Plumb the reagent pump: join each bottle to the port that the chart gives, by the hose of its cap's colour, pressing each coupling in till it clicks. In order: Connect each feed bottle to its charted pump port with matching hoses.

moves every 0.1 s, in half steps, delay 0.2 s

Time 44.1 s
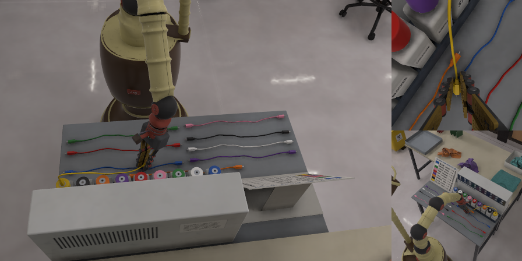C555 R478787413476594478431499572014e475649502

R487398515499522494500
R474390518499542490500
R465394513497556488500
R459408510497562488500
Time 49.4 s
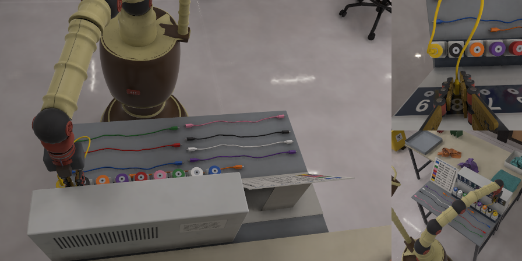C555 R435740366501600494599499515014e447658474

hold
hold
hold
hold
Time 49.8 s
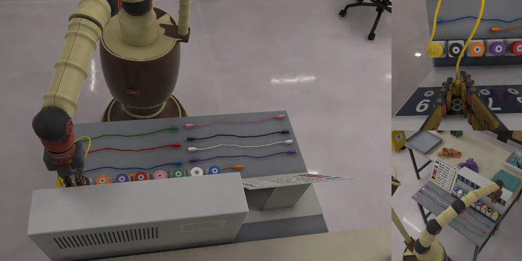C555 R435741366502600493599499516014e447657475

hold
hold
hold
R499492506
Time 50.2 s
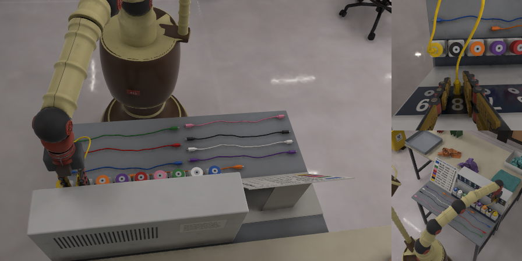C555 R434740366502600493599500515027e447657475

R499468512e500504498
R500440522500502500500e501488508
R504418547500510500500e505460531
R509414571500522498500e509438553
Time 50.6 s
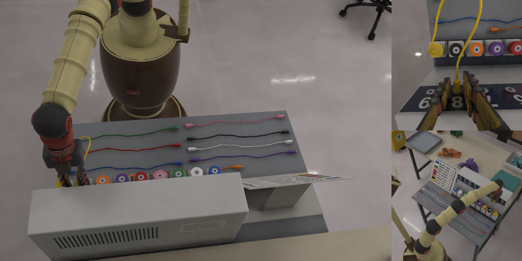C555 R435732369501600493599500514027e448654478

R515430596500534496500
R518452608502544496500
R519472616502554496500
R521490617502560496500
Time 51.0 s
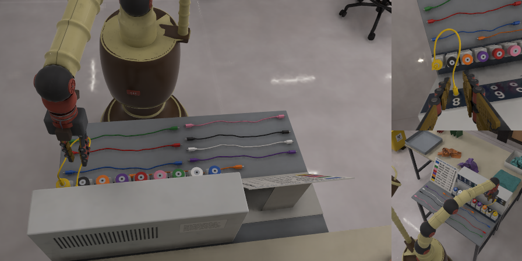C555 R438719389501600492599498486027e450637496

R525506617505564494500
R532522610505568494500
R542550584505570494500
R551574553505568494500
